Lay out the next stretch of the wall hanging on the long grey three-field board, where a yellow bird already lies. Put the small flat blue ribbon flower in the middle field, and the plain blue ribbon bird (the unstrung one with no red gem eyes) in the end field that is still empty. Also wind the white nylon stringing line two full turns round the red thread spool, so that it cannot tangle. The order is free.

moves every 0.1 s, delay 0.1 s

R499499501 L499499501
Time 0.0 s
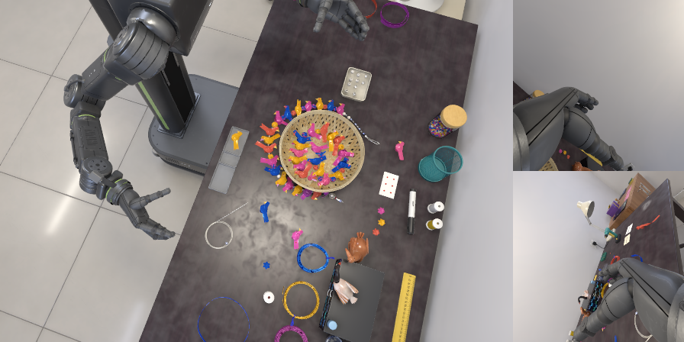C574 R451695283599488502505524403081t513490603i518589604m503590605r489590602l476588586e382720371 L546650370501488401400496500081t513510603i518411604m503411605r489410602l476412586e536709463

hold
R499500501 L499497501
Re503498502 L500494502e500495501
Re505496504 L500491502e500491501
Re507494505 L500488502e499488501
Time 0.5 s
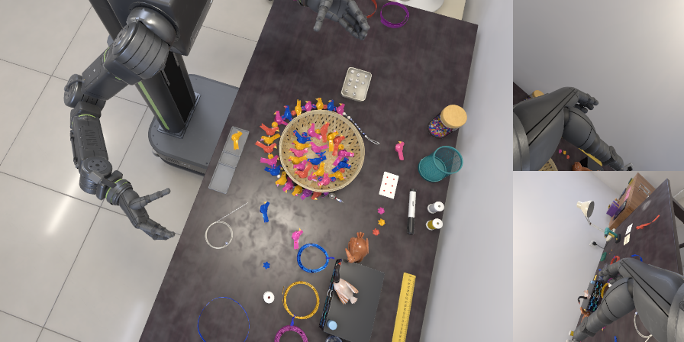C574 R451696282599488502505524403081t513490603i518589604m503590605r489590602l476588586e382719371 L546648370501488401400496500081t513510603i518411604m503411605r489410602l476412586e536708463

Re508493505 L499486501e499486501
Re509491506 L499483501e499484500
Re509489506 L499481501e500481500
Re510488507 L499479502e500479500
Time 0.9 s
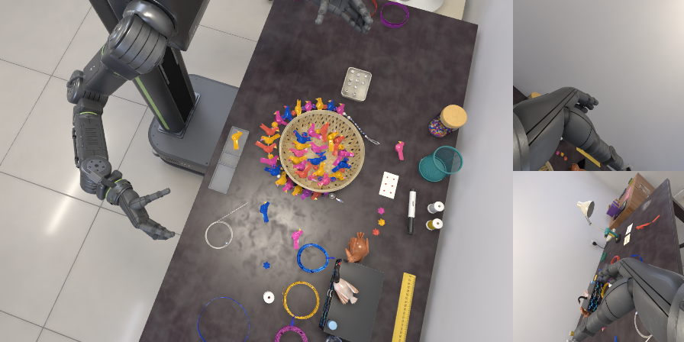C574 R451696283599488502505524403081t513490603i518589604m503590605r489590602l476588586e384717373 L546643370501488401400496500081t513510603i518411604m503411605r489410602l476412586e536703463

Re511487506 L499477502e500477500
Re512485506 L499475501e500476500
Re512484506 L499474501e500475500
Re512484506 L499473501e500474499
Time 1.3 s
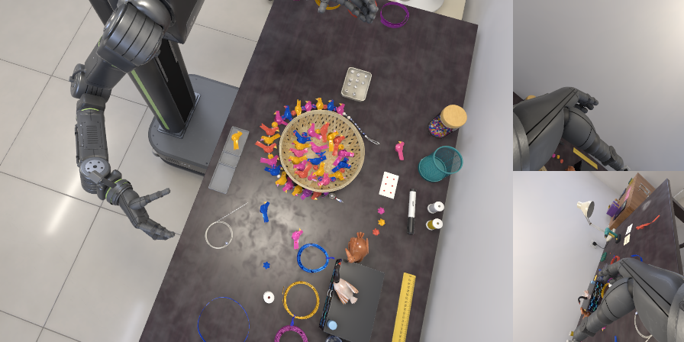C574 R451696283599488502505524403081t513490603i518589604m503590605r489590602l476588586e388712375 L546635370501488401400496500081t513510603i518411604m503411605r489410602l476412586e536695463

R499500501e512484505 L499472501e501474499
Re512483505 L500472502e501474499
Re512483504 L500473502e500474500
Re511482504 L500474502e500475500
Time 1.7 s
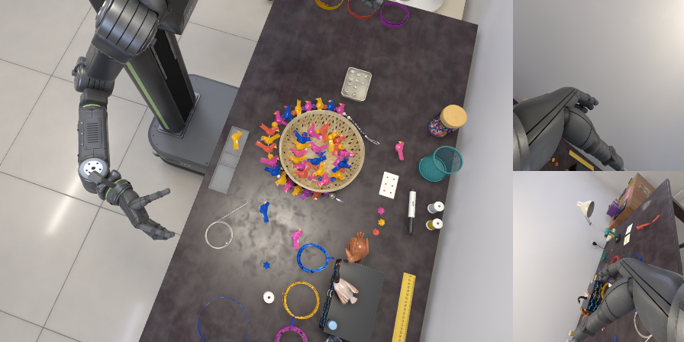C574 R451696283599488502505524403081t513490603i518589604m503590605r489590602l476588586e393707377 L546627370501488401400496500081t513510603i518411604m503411605r489410602l476412586e537686463

Re511482503 L499474501e500475500
R499499501e511481502 L499475501e499476501
Re511481502 L499477501e498477502
Re510482501 L499480502e498479502
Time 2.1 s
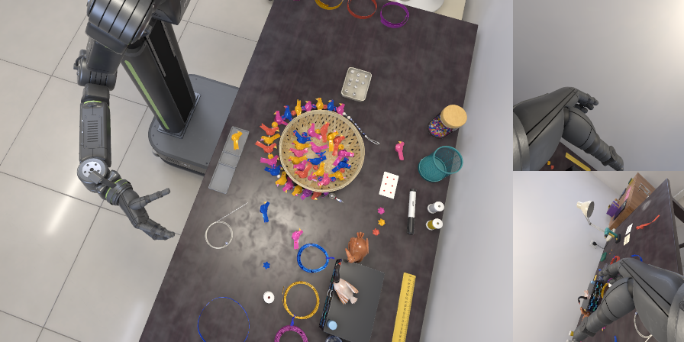C574 R451696283599488502505524403081t513490603i518589604m503590605r489590602l476588586e397700378 L546617370501488401400496500081t513510603i518411604m503411605r489410602l476412586e537677463

R499499501e508485501 L499482502e499482502
Re506488500 L499484501e500484501
Re505490500 L499487501e500487500
R500498501 L499490501e500490500
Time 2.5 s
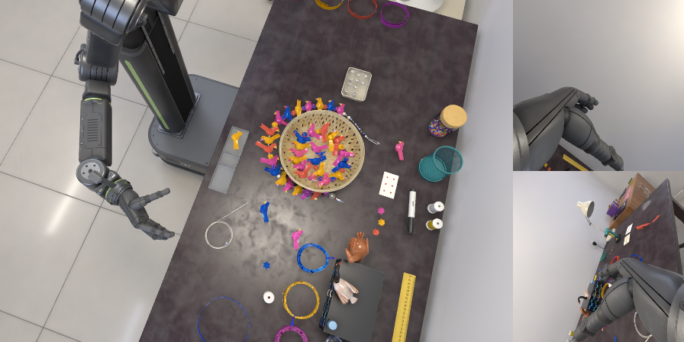C574 R451696283599488502505524403081t513490603i518589604m503590605r489590602l476588586e400695379 L546611370501488401400496500081t513510603i518411604m503411605r489410602l476412586e536670463

L499493501e500494500
hold
hold
L499498502
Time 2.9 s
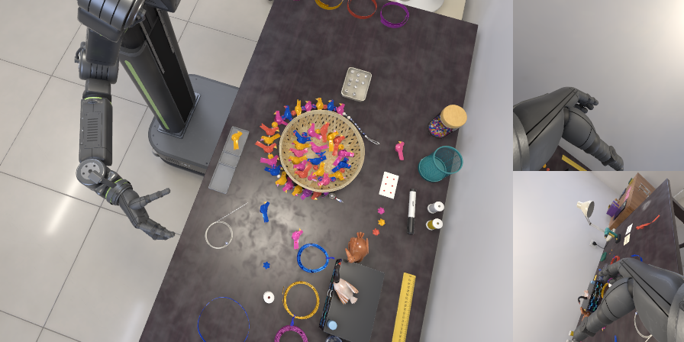C574 R451696283599488502505524403081t513490603i518589604m503590605r489590602l476588586e402693379 L546608370501488401400496500081t513510603i518411604m503411605r489410602l476412586e536667463

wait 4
Ri499500500m500490501r500495501l500499500
R499499501i497500500m500463490r500472498l501485506
Ri496500500m501451470r501448478l504459500
Ri496500500m502462462r502453460l506447479
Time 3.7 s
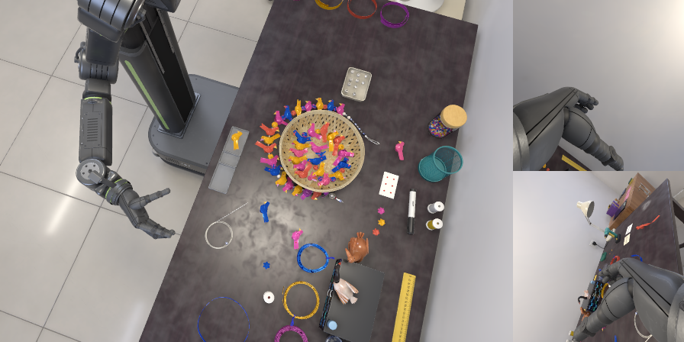C574 R451696283599488502505524403080t513490603i517589604m503575605r489581603l477584588e401693379 L546608370501488401400496500081t513510603i518411604m503411605r489410602l476412586e536667463

Rm502483470r501474458l504463462
Rm501496487r501493477l501486466
Rm500498494l501499484
Rm500499496r500500496l501500495
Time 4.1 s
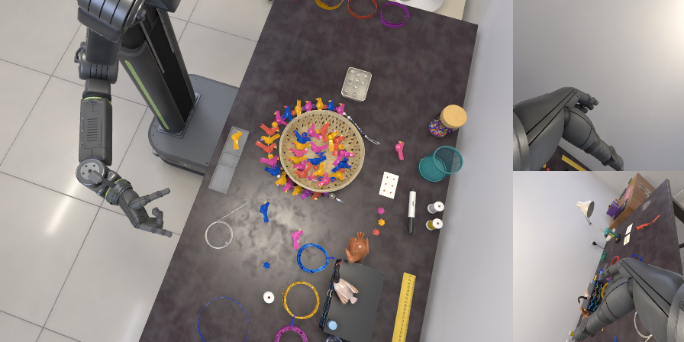C574 R451696283599488502505524403060t513489603i513588604m505537566r491534560l482532557e401693379 L546608370501488401400496500081t513510603i518411604m503411605r489410602l476412586e536667463

R502502498499501502500t500505501i500495501m500500497l501500497
R509508492499502505500t500510501i500489501e493497491
R517516484499503509500t500512501i500488501e491496483
R525524476498504514500t500513500i500492499e493498475
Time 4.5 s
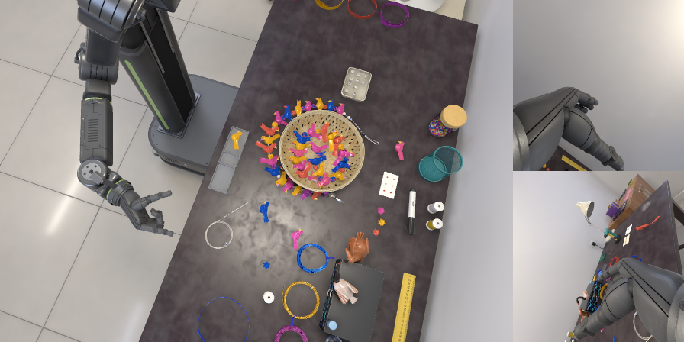C574 R452696282599489502504524403055t513492604i513584606m505537563r492533556l482533551e401692378 L546608370501488401400496500081t513510603i518411604m503411605r489410602l476412586e536667463

R531529471498505517500t500512500i500492499
R535531468497506519500t500505500i500497500r500500499
R536531467497507520500t501520498i501480498m500500498r500500498l500500498e495494457
R536531467497507520500t500503500i500497500m500500499r500501500l500500499
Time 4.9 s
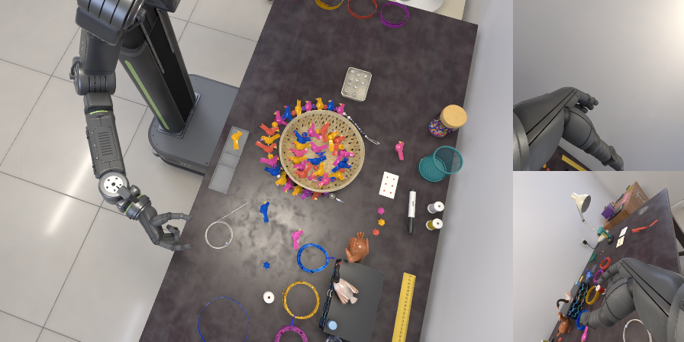C574 R463707271600508496495521402033t513508604i513571605m505537563r492533556l482533550e400692368 L546608370501488401400496500081t513510603i518411604m503411605r489410602l476412586e536667463

R536529467497507520500t500515498i501484497m500500499r500501499
R537528466497507520500t499494500i499507500m500500501r500500501l500500501
R538526464497507520500
R539526464498507520500
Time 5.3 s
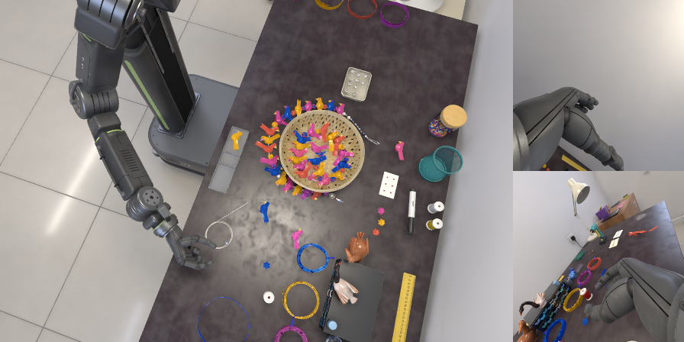C574 R476719259594531488483515403015t513520604i513558604m505537561r492534555l482533549e404692353 L545608370501488401400496500081t513510603i518411604m503411605r489410602l476412586e536667463

R539526464498507520500
R539526464498507520500
R536524466498507519500
R531520472498506516500
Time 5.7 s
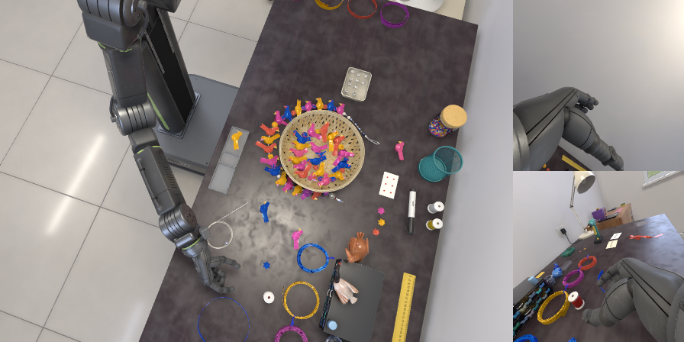C574 R488728247585549481474508404027t512512604i512567605m505537562r492534556l482533550e428697345 L546608370501488401400496500081t513510603i518411604m503411605r489410602l476412586e536667463

R523514481499504512500
R513507491
R505502497500501503500
hold
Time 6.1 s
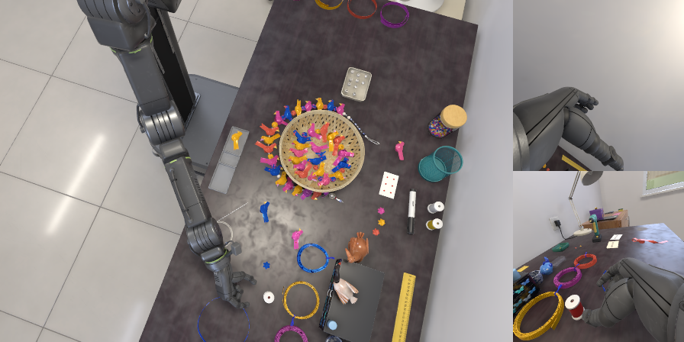C574 R498735237573563475468500405028t512511604i512567605m505537562r492534556l482533550e445695339 L546608370501488401400496500081t513510603i518411604m503411605r489410602l476412586e536667463

hold
hold
hold
hold
R499497502
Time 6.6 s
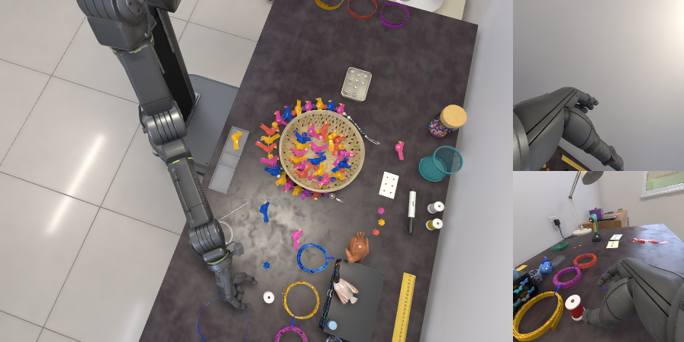C574 R499736237573564475467500405028t512511604i512567605m505537562r492534556l482533550e446695338 L546608370501488401400496500081t513510603i518411604m503411605r489410602l476412586e536667463

hold
hold
R499499502
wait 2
R509507499
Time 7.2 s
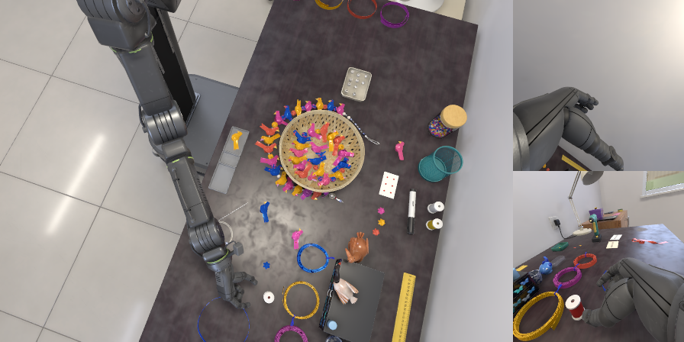C574 R498735237573564475467500405028t512511604i512567605m505537562r492534556l482533550e446695339 L546608370501488401400496500081t513510603i518411604m503411605r489410602l476412586e536667463

R518515497
R523519495
R523518495
R519513495
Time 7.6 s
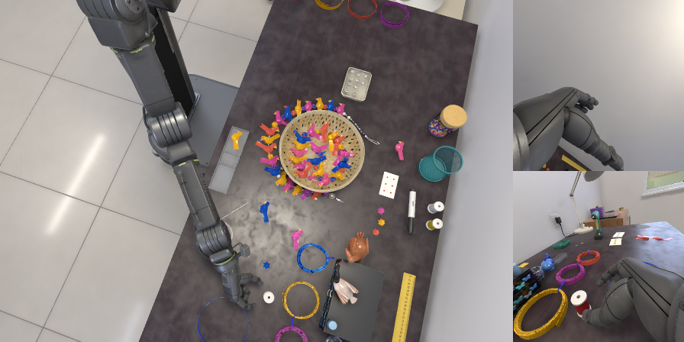C574 R504740236573564475467500405028t512511604i512567605m505537562r492534556l482533550e450693336 L546608370501488401400496500081t513510603i518411604m503411605r489410602l476412586e536667463

R515508497
R509503498
hold
hold
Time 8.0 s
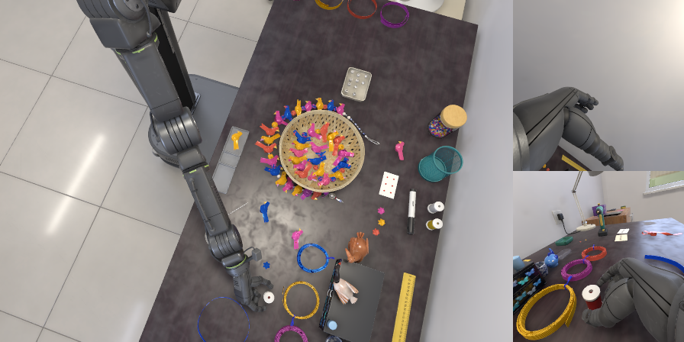C574 R509744234573564475467500405028t512511604i512567605m505537562r492534556l482533550e456689331 L546608370501488401400496500081t513510603i518411604m503411605r489410602l476412586e536667463

hold
hold
Rt500505500i500495500
hold
Rt500505500i500495500
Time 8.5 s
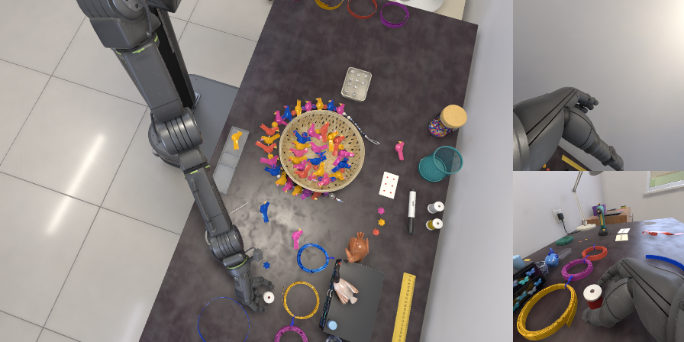C574 R510744234573564475467500405025t512513604i512565605m505537562r492534556l482533550e456689330 L546608370501488401400496500081t513510603i518411604m503411605r489410602l476412586e536667463

Rt500504500i500496500
Rt500503500i500496500
Rt500503500i500496500
Rt500503500i500496500
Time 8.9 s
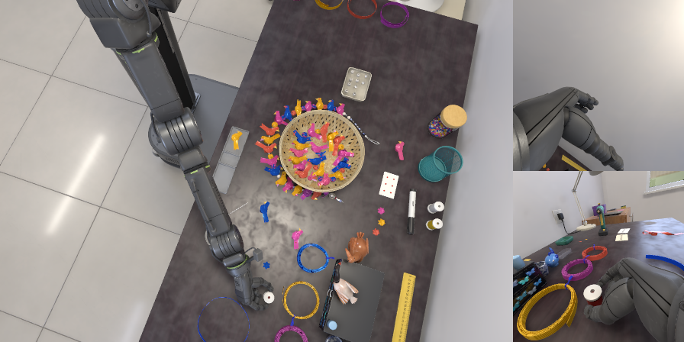C574 R510744234573564475467500405018t512518604i512560605m505537562r492534556l482533550e456689330 L546608370501488401400496500081t513510603i518411604m503411605r489410602l476412586e536667463

Rt500503500i500496500
Rt500503500i500496500
Rt500503500i500496500
Rt500503500i500496500
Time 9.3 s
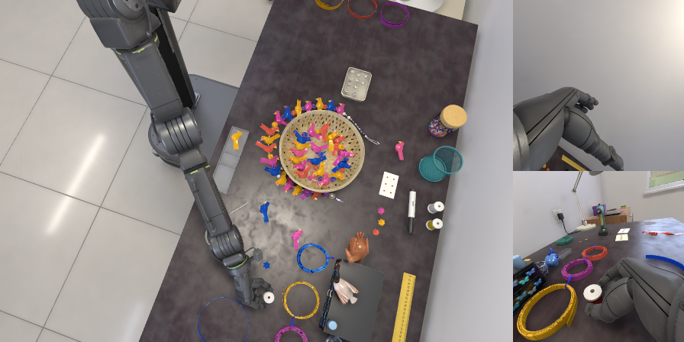C574 R510744234573564475467500405012t513521604i513556605m505537562r492534556l482533550e456689330 L546608370501488401400496500081t513510603i518411604m503411605r489410602l476412586e536667463

Rt500503500i500496500
Rt500503500i500496500
Rt500504500i500496500
Rt500502500
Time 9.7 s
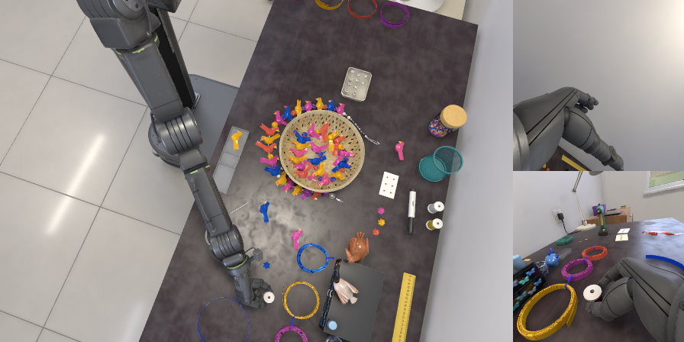C574 R510744234573564475467500405008t513524604i513552605m505537562r492534556l482533550e456689330 L546608370501488401400496500081t513510603i518411604m503411605r489410602l476412586e536667463

Rt500503499i500496499m500500499r500500499l500500499
Ri501496498m500500497r500500498l500500498
Rt500506499i501494499r500500497
Ri501495499m500500497l501500498
Rm500500498r500500498l501501498
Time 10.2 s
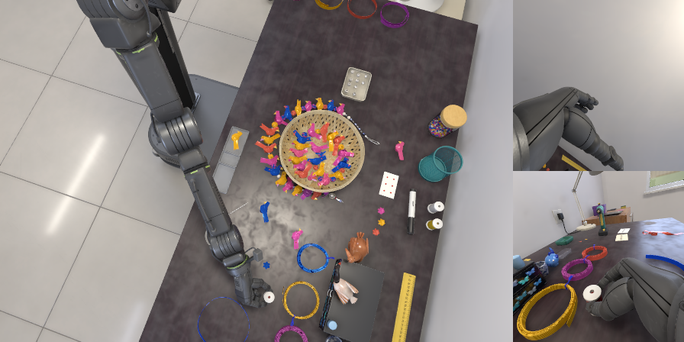C574 R510744234573564475467500405006t513525604i513550606m505537560r492533553l482533548e456689330 L546608370501488401400496500081t513510603i518411604m503411605r489410602l476412586e536667463

Rm500500498r500501498
hold
R499495502
R498488503
R490484512
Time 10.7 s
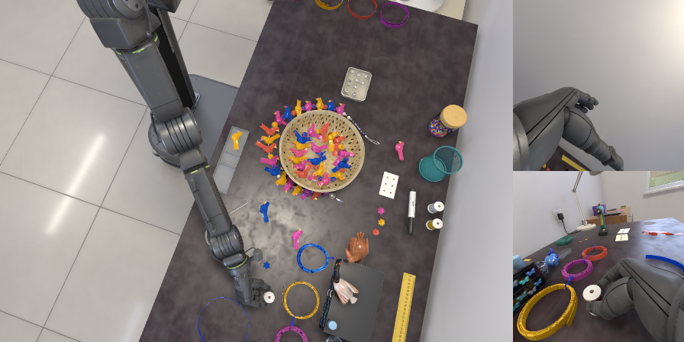C574 R510744234573564475467500405006t512525605i513550606m505537558r492534551l482534547e456689331 L546608370501488401400496500081t513510603i518411604m503411605r489410602l476412586e536667463

R476486527
R463491541
R455494549
R453495551
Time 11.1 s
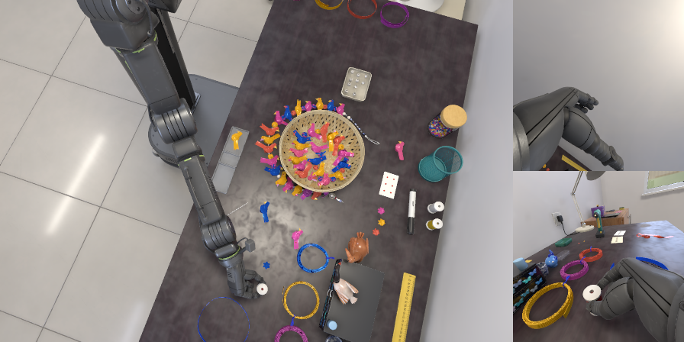C574 R503740242572564475467500406006t512525605i513550606m505537557r492534551l482534546e450696342 L546608370501488401400496500081t513510603i518411604m503411605r489410602l476412586e536667463

R453497552
R453498552
R452498552t501505499e448501549
R456498547e444495540
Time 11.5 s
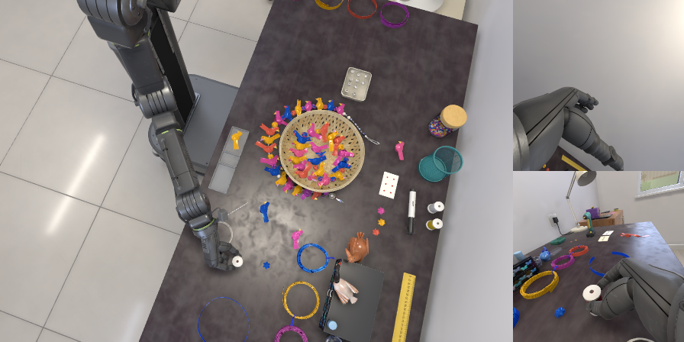C574 R489738257572564475467500406006t512525605i513550606m505537557r492534551l482534546e435702362 L546608370501488401400496500081t513510603i518411604m503411605r489410602l476412586e536667463

R463498540e446490529
R475499528e459490518
R487500516
hold
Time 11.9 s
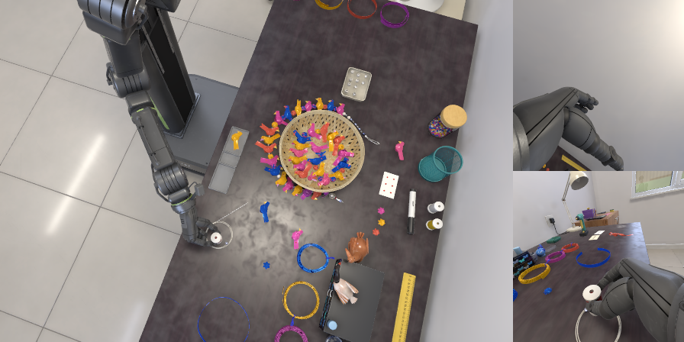C574 R473738274572564474467500406006t513525605i513550606m505537557r492534551l482534546e417699374 L545608371501488401400496500081t513510603i518411604m503411605r489410602l476412586e536667463

hold
hold
hold
hold
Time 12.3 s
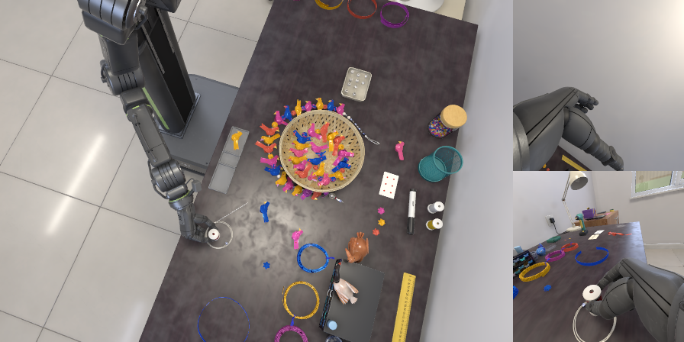C574 R472738275572564475467500406006t513525605i513550606m505537557r492534551l482534546e415699375 L546608370501488401400496500081t513510603i518411604m503411605r489410602l476412586e536667463

R499507502e497499497
R499514502e495498495
R499516502
R499513501
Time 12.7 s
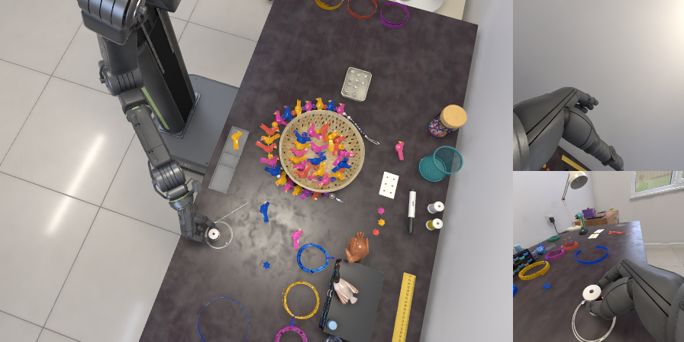C574 R472740275572564475467500406006t513525605i513550606m505537557r492534551l482534546e414698374 L546608370501488401400496500081t513510603i518411604m503411605r489410602l476412586e536667463

R499508501
hold
hold
hold
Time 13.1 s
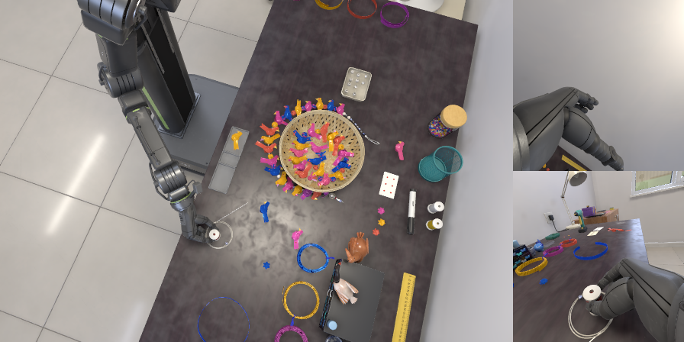C574 R472744275573564475467500406006t513525605i513550606m505537557r492534551l482534546e414698373 L546608370501488401400496500081t513510603i518411604m503411605r489410602l476412586e536667463

Rt501504499i500497499
Rt500501500i500499500
Rt500499500i500501500
Rt500498500i500501500
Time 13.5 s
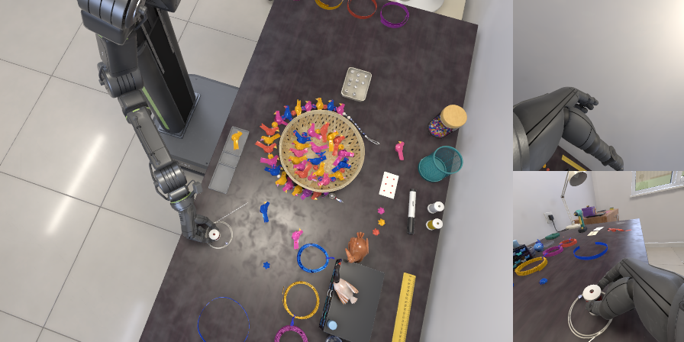C574 R472744275572564475467500406007t513524605i513551606m505537557r492534551l482534546e414698373 L546608370501488401400496500081t513510603i518411604m503411605r489410602l476412586e536667463

Rt500498500i500502500
Rt500498500i500503500
Rt500495500i500507500m500500501r500500501l500500501
Rt500490500i500511500m500500502r500500502
Rt500490500i500512500m500499503r500499502l500499502
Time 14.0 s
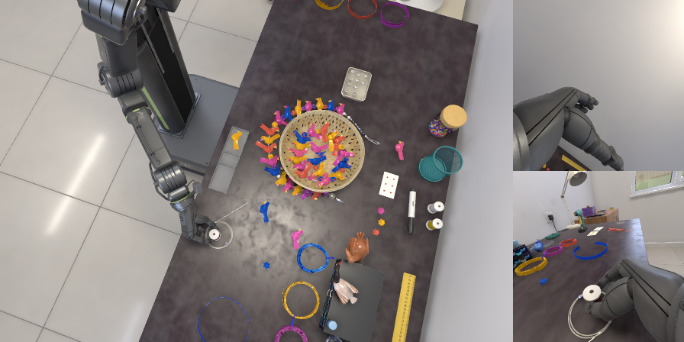C574 R472744275572564475467500406012t513521605i513555606m505537558r492534552l482534547e414698373 L546608370501488401400496500081t513510603i518411604m503411605r489410602l476412586e536667463

Rm500499503r500500502l500499502
Ri499504499m500500503r500500502l500499502
Rt500499500
Rl500500501
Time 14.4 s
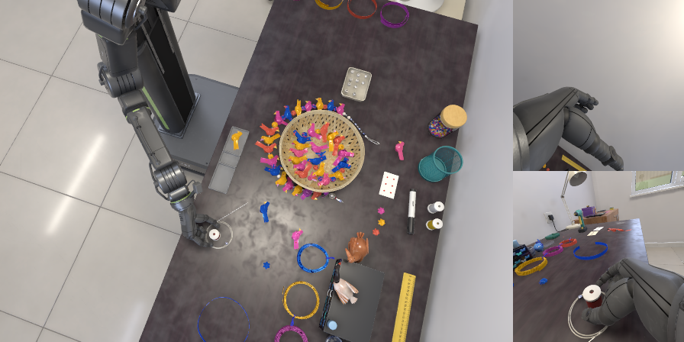C574 R472744275572564475467500406027t513512605i513566605m505536562r492534555l482533549e414698373 L546608370501488401400496500081t513510603i518411604m503411605r489410602l476412586e536667463

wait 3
R499498501
R496496502
R492492504
R485487506
